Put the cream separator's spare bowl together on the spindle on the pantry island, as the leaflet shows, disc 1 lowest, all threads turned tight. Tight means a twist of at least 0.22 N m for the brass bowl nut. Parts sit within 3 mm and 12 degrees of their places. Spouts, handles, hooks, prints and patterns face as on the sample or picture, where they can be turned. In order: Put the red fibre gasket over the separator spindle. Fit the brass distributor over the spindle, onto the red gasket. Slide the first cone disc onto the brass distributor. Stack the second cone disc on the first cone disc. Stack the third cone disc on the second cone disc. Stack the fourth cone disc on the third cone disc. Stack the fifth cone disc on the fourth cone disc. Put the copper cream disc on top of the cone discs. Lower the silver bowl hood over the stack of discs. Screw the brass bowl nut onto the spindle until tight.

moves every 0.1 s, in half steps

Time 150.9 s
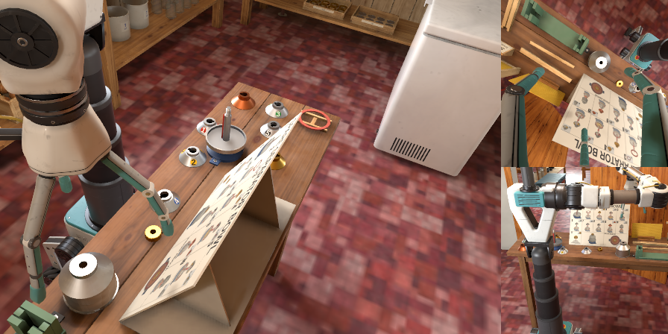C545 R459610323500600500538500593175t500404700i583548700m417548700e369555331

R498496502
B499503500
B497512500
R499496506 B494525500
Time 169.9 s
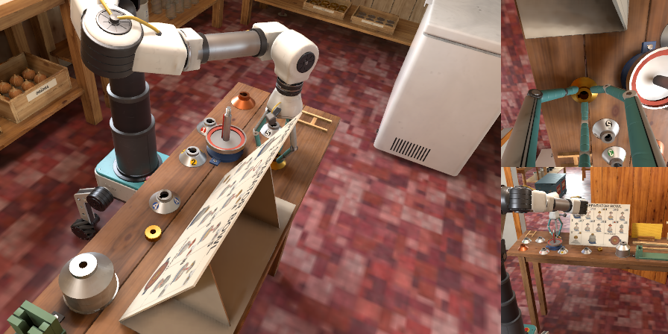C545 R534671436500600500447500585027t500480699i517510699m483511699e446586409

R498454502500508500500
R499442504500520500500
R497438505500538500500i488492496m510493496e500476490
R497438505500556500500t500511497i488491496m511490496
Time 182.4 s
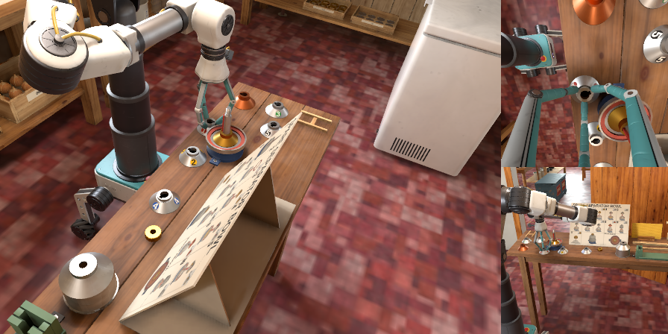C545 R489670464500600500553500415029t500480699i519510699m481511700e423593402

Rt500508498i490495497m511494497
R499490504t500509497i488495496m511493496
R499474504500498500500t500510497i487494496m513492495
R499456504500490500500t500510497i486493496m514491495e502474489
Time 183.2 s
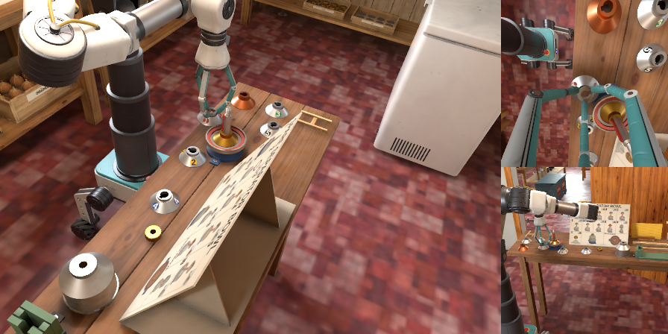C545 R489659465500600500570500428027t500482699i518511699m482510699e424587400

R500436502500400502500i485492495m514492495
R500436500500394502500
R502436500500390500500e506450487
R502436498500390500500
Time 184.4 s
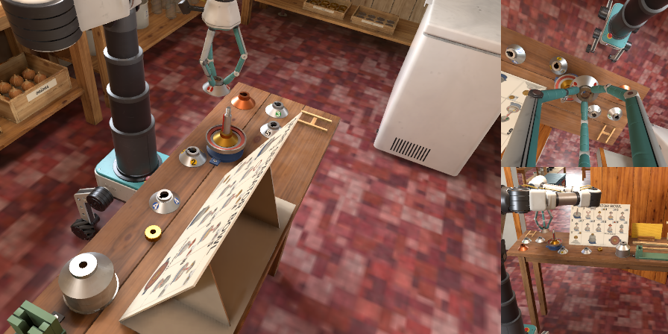C545 R493632458500600500553500585027t500482699i518511699m482510699e426568396

R528488452500398500500e484480493
R530494452500412498500m515493495
R530498450498430498500
R526504455498454498500
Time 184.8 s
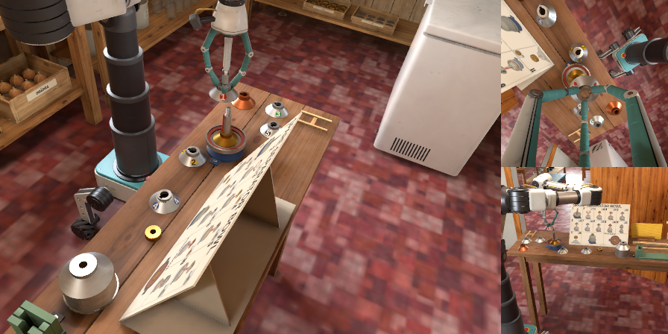C545 R498630448500600500494500600027t500482699i518511699m483510699e425565395

R520512464498474500500
R513516479
R506510491
R502504500500500498500
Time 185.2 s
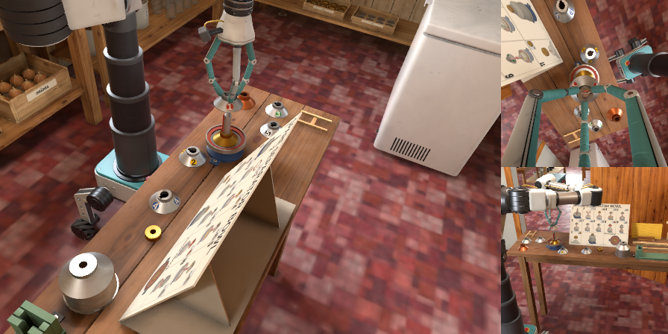C545 R501632443499600500483500599027t500482699i518511699m483510699e424566395

hold
hold
hold
R500518502
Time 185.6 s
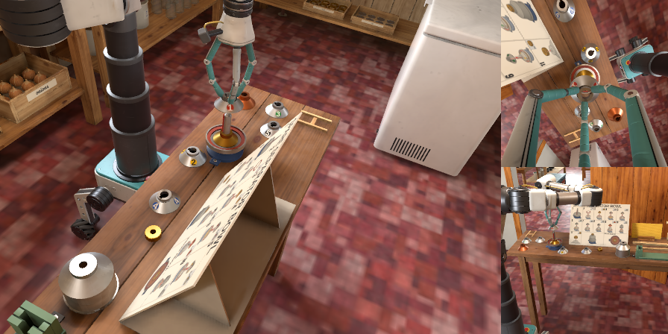C545 R501633443500600500483500599027t500482699i518511699m483510699e424566395

R500540502500502500500
R500560502500504500500
R499564504500504500500
R499562504500504500500
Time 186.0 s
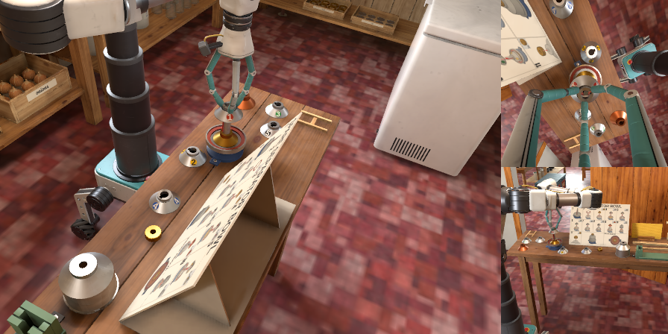C545 R501640443500600500484500599027t500482699i518511699m483510699e423570395

R499556504
R498562502t500509498i484493495
R498568502500502500500
R498564502
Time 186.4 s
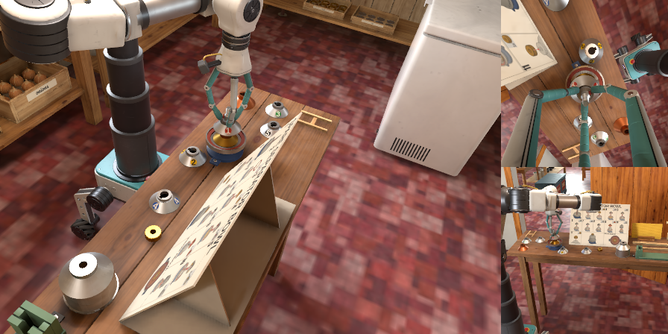C545 R501652443500600500486500599027t500482699i518511699m482510699e423574396

R498548502
R498528502
hold
hold
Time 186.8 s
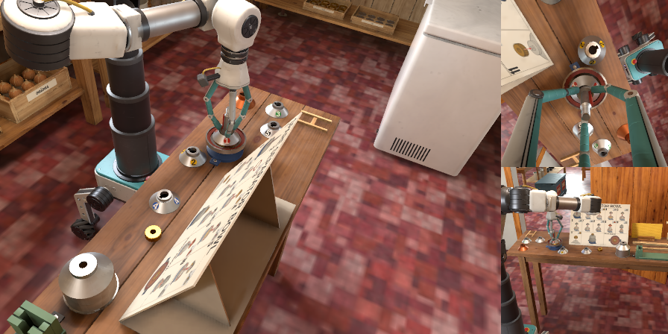C545 R501659443500600500486500599027t500482699i518511699m482510699e423577397

hold
R501498504t500504499i492496498m508497498
R501492504t500501500i500500501m500500501
R501474504t500499500i501501500m499500500
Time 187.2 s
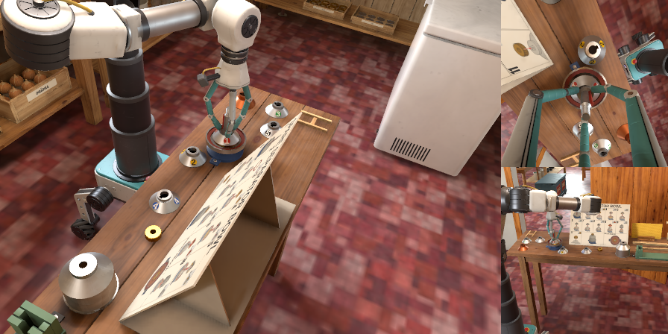C545 R501659443500600500487500599029t500481699i519511700m482511700e423577397

R499448504500496500500t500498500i501501500m499501500
R498410502500482500500t500498500i501501499m498501499e496456489
R496384501500468500500t500497500i502501500
R494382499500452500500t500491500i507504500m493504500
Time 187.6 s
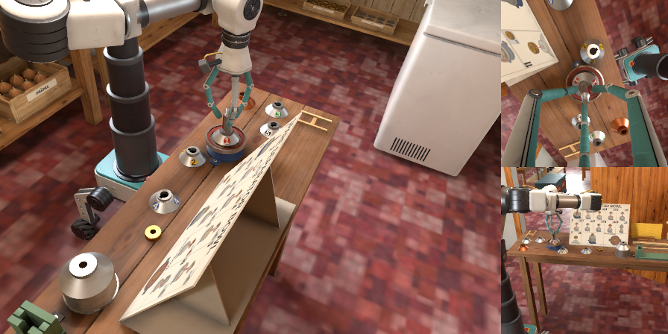C545 R501647443500600500478500598033t500479699i521513699m480512699e423572395

R483404495500444500500t500487500i510505500m490505500
R459452485500438500500i507503500
R436498471500438500500m496502500
R414550461500438500500i501500500
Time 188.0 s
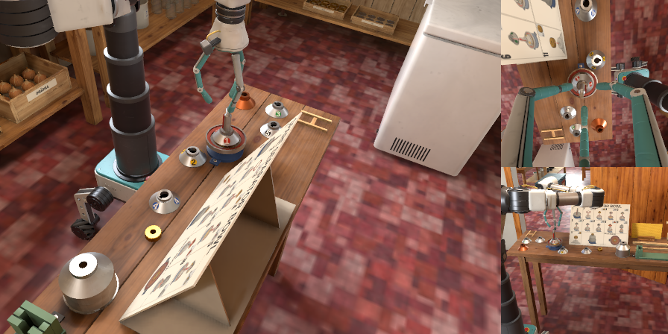C545 R496636441500600500447500585056t500466699i529517700m470517699e417566393

R407584456500438500500
R418610462500444500500
R438616472498452500500
R463600486498468500500
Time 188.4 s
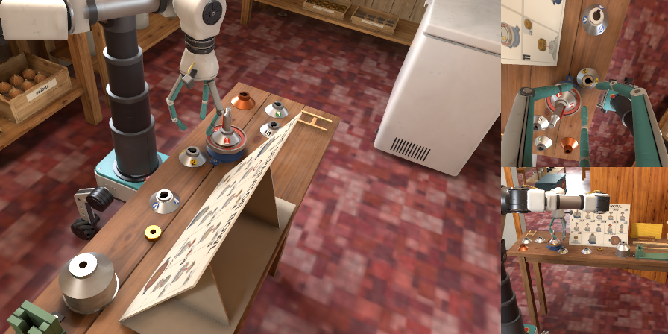C545 R482652434500600501422500563056t500466699i530517700m470517699e402569392

R483574495498482500500
R494542501
R498520502
R499506504
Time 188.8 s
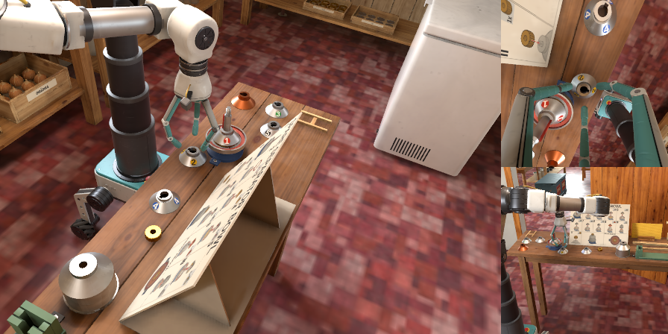C545 R480662433500600500417500556056t500466699i530517700m470517699e400572393

hold
hold
hold
R501516504t500505500i495498500m504498500
R503532506e506504501
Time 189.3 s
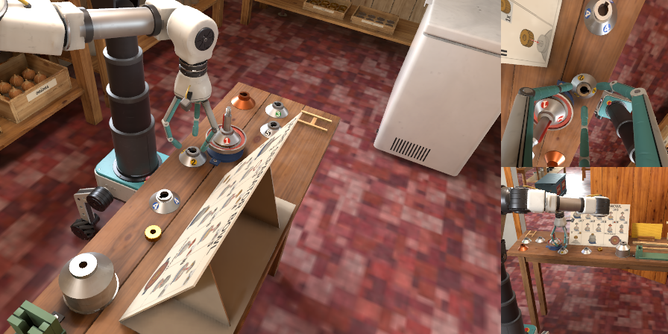C545 R480663433500600500418500557056t500466699i530517700m470517699e400572393

R501542506t500505500i495498500m504498500
R501536504t500505500i496497500m504498500
R498522502t500505500i496497500m504498500
Rt500505500i496497500m504498500
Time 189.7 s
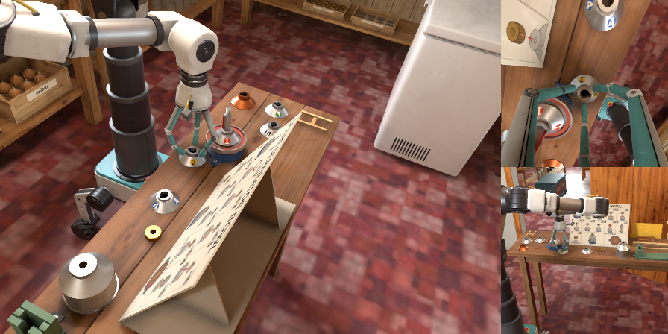C545 R481670433500600500418500557040t500474699i522513700m477513699e402574393

R498502502t500505500i496498500m504498500
Rt500505500i496498500m504498500
Rt500501500i496498500m504498500
Rt500499500i500499500m504498500
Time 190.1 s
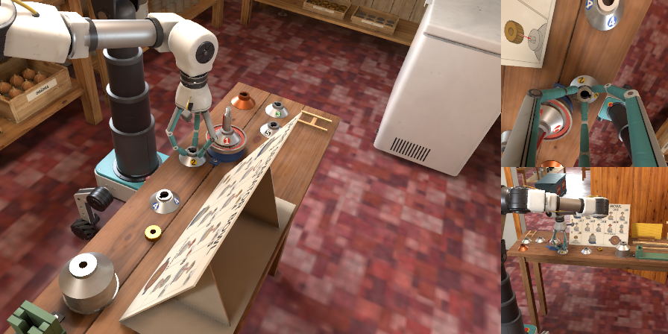C545 R480670433500600500418500557032t500478700i519511700m481511700e402574393

Rt500504499i496497499m503498499
Rt500509498i491495497m507496498
Ri490495497m508495497
Rt500508498i489493497m510494497
R496492503t500508497i489493496m511494496
R492476499
R489456498t500509497i488493496
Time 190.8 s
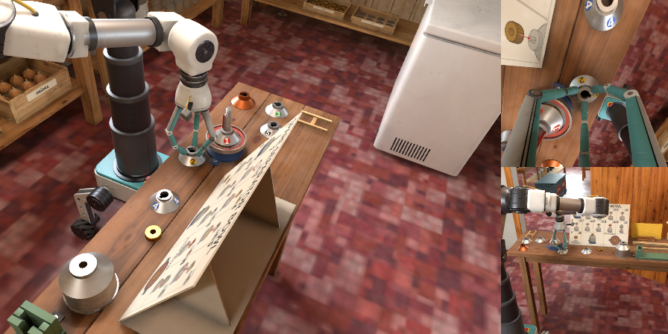C545 R480669433500600500418500557028t500481699i518510699m483510699e401573393

R492438499t500507499i490494497m509495498
R496418501500504500500m509495497
R501394504
R507372505500506500500
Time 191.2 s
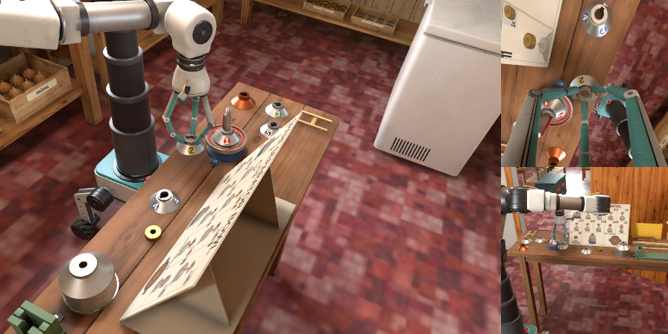C545 R479657432500600500418500558028t500481699i518511699m483510699e399569392

R516356511500506500500
R534364522500506500500
R559388536500506502500
R581426546500506502500t500509497i487493496m511494496e599486507
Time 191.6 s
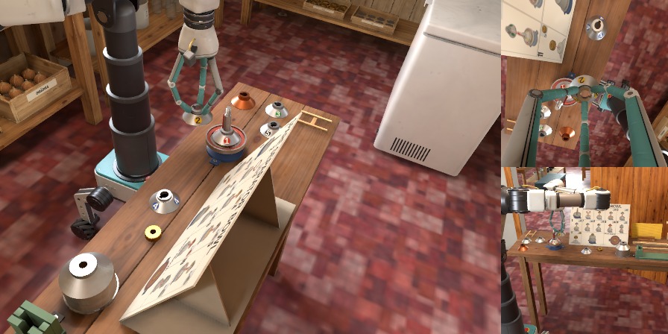C545 R484635435501600500420501561028t500481699i518511699m483510699e404563391

R597460554t500510497i486492496m513493496e617498516
R588488549500504500500i485492495
R564508537t500506498i490494497m509495497
R534514522
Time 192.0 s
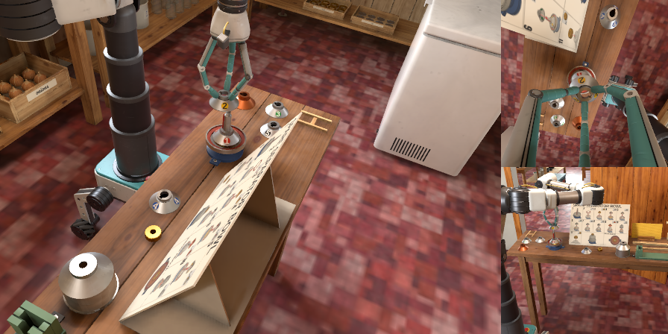C545 R498630442500600500422500562028t500481699i518511699m483510699e422564394

R512512510
R503504506
hold
hold
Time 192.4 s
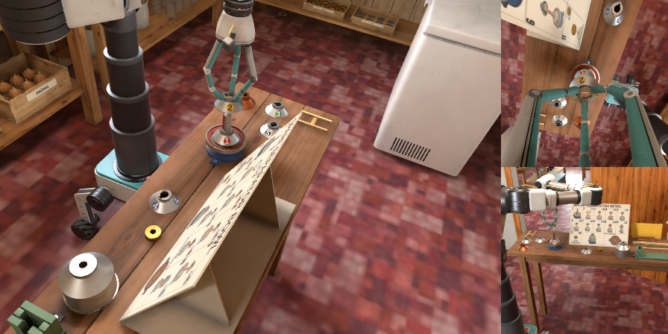C545 R501632443500600500422500563028t500481699i518511699m483510699e424565395

hold
R498516502
R500536502
R500556502
R500564502
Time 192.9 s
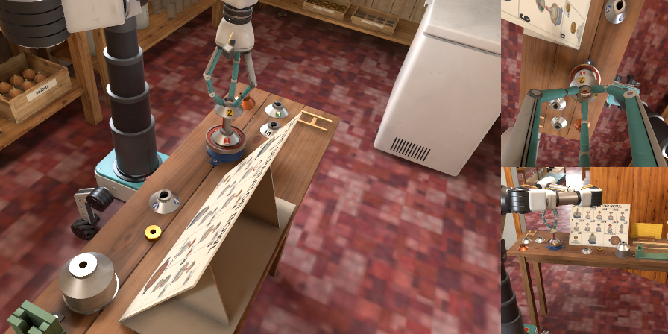C545 R501637443500600500422500563028t500481699i518511699m483510699e424567395

R498560502
R498554502m510496497
R498554502
R499558504
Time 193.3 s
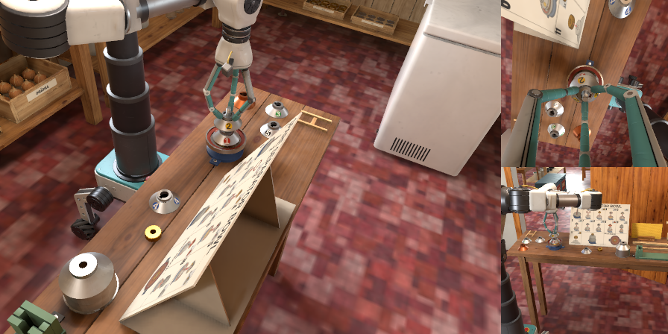C545 R501648443500600500422500563028t500481699i518511699m483511699e423572395

R496556503
R499542504
R498524502
hold
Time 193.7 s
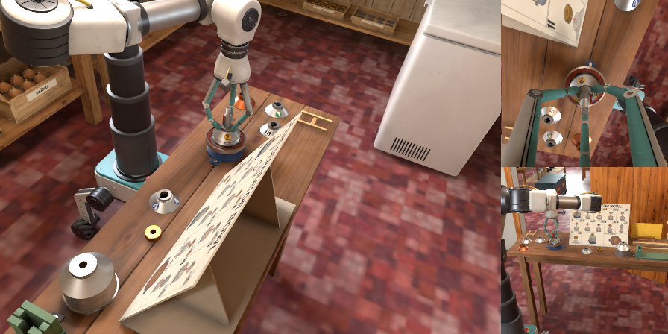C545 R501655443500600500422500563028t500481699i518511699m483511699e423575396

Ri489495496
hold
Ri488494496
hold
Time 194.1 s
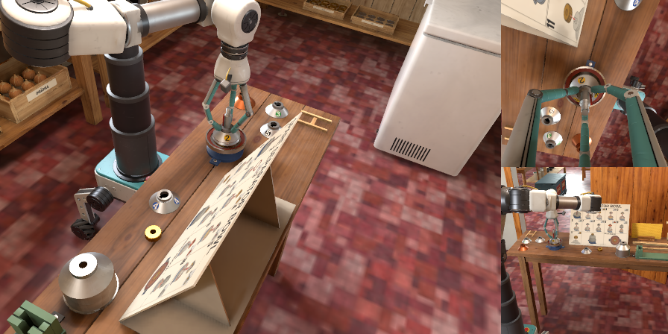C545 R501656443500600500422500563028t500481699i518511699m483511699e423575396

Rt500503500i494497499m505498499
R498496502t500501500i500500501m501500500
R498484502t500499500i501501500m499501500
R498462502t500499500i501501500m498501500
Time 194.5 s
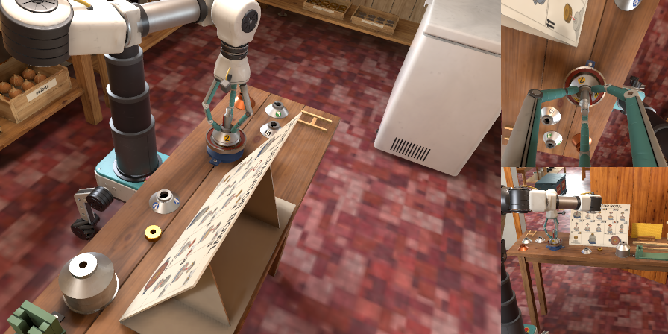C545 R501656443500600500422500563030t500480699i519512700m482511699e423575396

R501428504500502500500t500498499i502501499
R501396504500504500500t500496500i503502500m497502500e501454492
R506384511498506500500t500490500i508504500m492504500e511450494
R514398522498510500500t500489501i509504500m490505500
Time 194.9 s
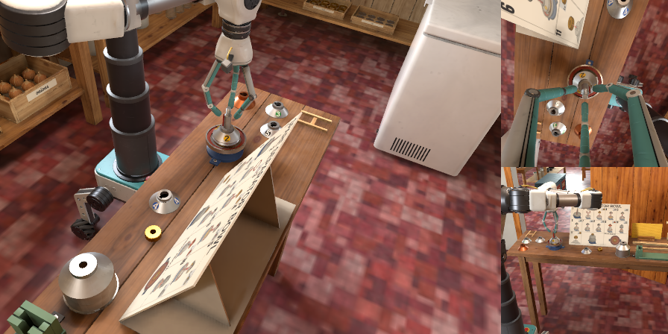C545 R502642443501600500423500564040t500474699i523514699m478514699e424569395

R533432549500512502500
R557472581500512502500t500496500
R576504608500512502500
R587528625500512500500
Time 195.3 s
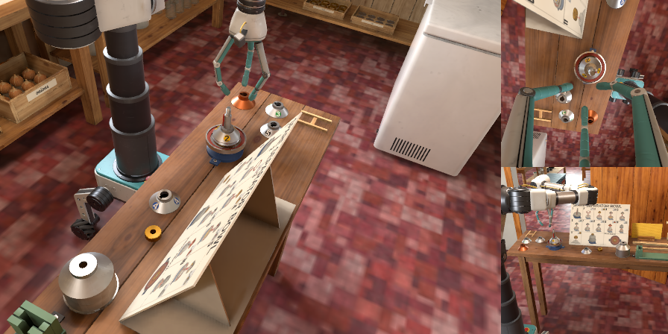C545 R510634454500600500428500569056t500466699i530517699m470517699e437568400

R592538630500514500500e625532577
R592542630500514498500e619530584
R592546628500514498500e612530592
R590552626500512498500e601534598
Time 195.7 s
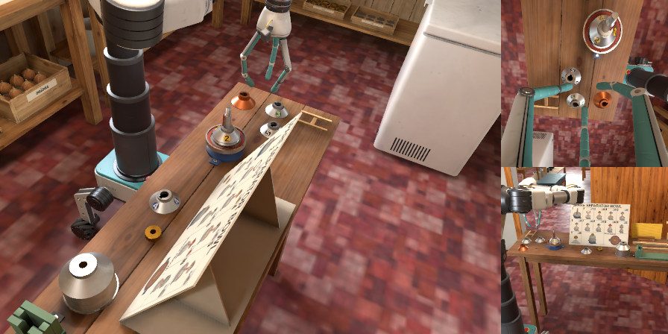C545 R526641475499600500434500575056t500466699i530517699m470517699e459573414

R579570612500512498500e584540595
R563590590500510498500
R541596562
R522582535
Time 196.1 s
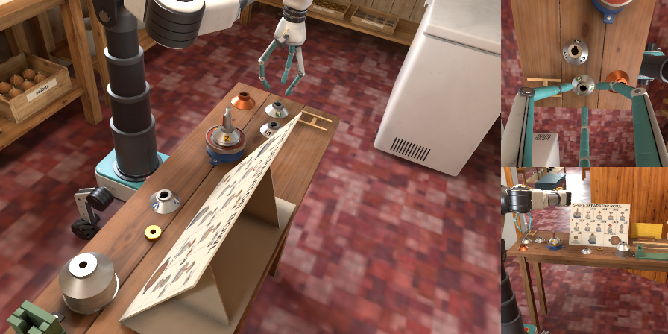C545 R538655491499600500438499579056t500466699i530517699m470517699e472580429

R507556515
R501530504
hold
hold
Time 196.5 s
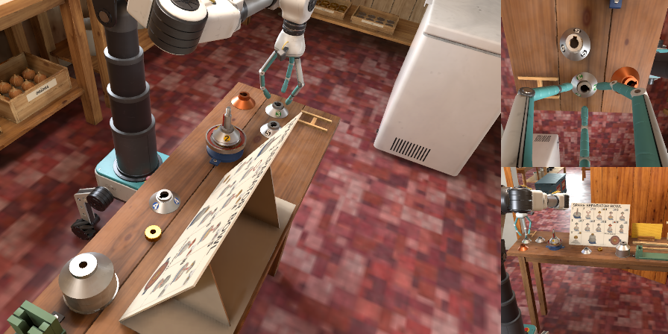C545 R539663493500600500438500579056t500466699i530517699m470517699e472584431

hold
hold
R498516500t500505500i496498500m504497500
R498532498
R498542498t500505500i496498500m504497500
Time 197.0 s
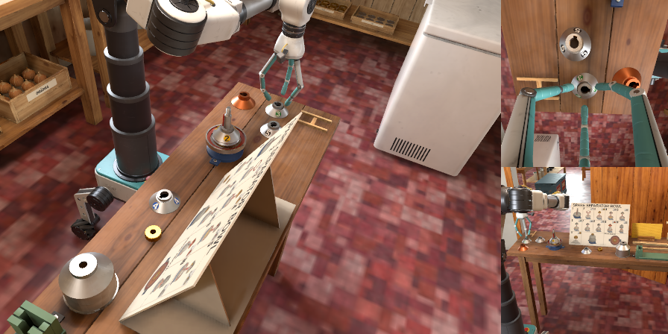C545 R539665493500600500438500579049t500470699i527515699m473515699e471585431

R498536500t500504500i496498500m504498500
R498522502t500504500i496498500m504498500
Rt500504500i496498500m504498500
Rt500504500i496498500m504498500
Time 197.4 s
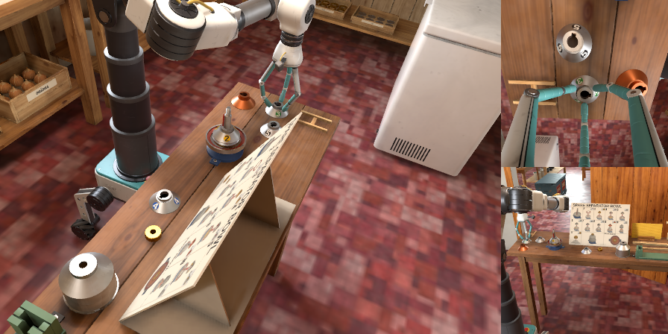C545 R539670492500600500438500579039t500475699i522513699m478513699e471588432

R498500502t500504500i496498500m504498500
Rt500504500i496498500m504498500
Rt500504500i496498500m504498500
Rt500502499i496498499m504498499
Rt500506498i491495497m509495497
hold
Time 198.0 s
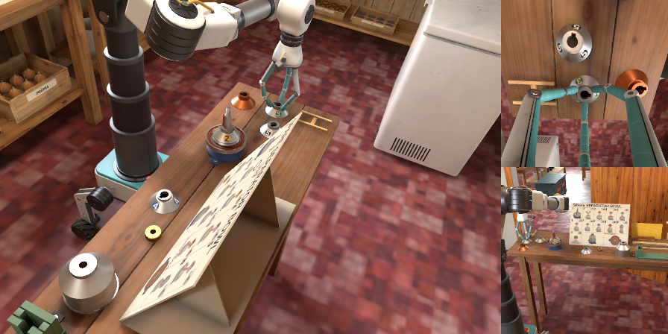C545 R539670492500600500438500579030t500479699i518511699m482511699e471588432

Ri492495497
R498488502t500506498
R498464502
R498428498t500507498i492495497m509495497
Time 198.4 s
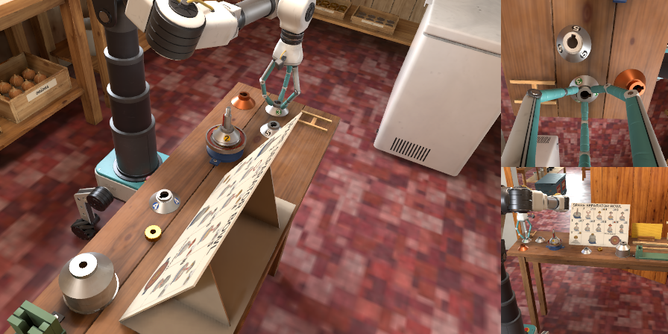C545 R539667492500600500438500579029t500480699i518510699m483511699e471587431

R495388495t500507498i490494497m510493497
R485362482t500508498i488494496m511492496
R469352465500498500500t500509498i487494496m512492496e483426448
R453360441500496500500e464428433
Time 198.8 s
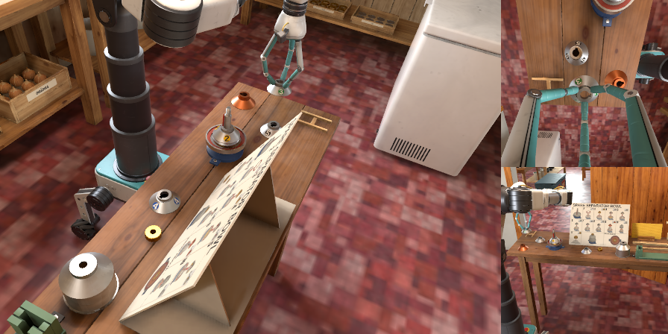C545 R537649490500600500438500579028t500480699i518510699m483510699e470578426

R435380420e441436419
R419410401500496502500
R408442384500496502500
R403468375
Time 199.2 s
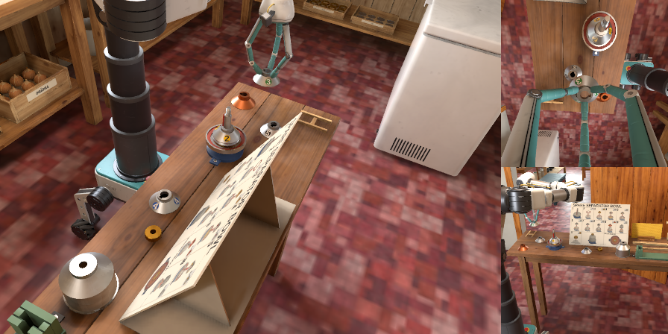C545 R523631471501600500436500577028t500480699i517510699m483510699e457569411

R400486372500496502500
R401494377
R408498384
R424504406498498500500
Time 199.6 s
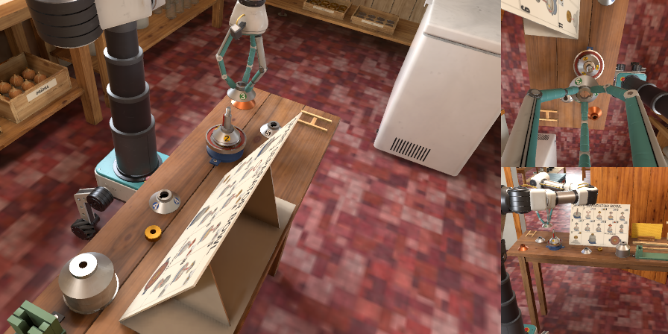C545 R506630450500600501435500576028t500480699i517510699m483510699e434567398

R446512436
R470514467
R488510488498500502500
R498504498
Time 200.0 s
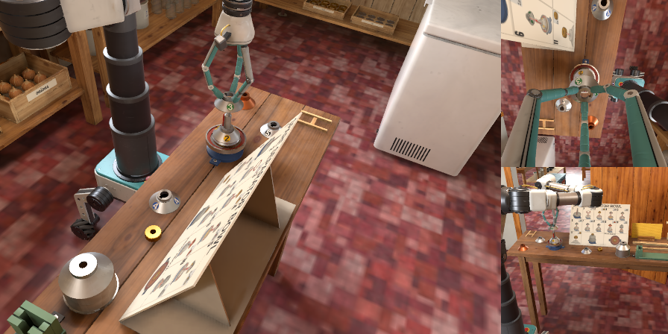C545 R501633443500600500435500576028t500480699i517510699m483510699e424567395

hold
Ri487495496m512491495
hold
R498502502
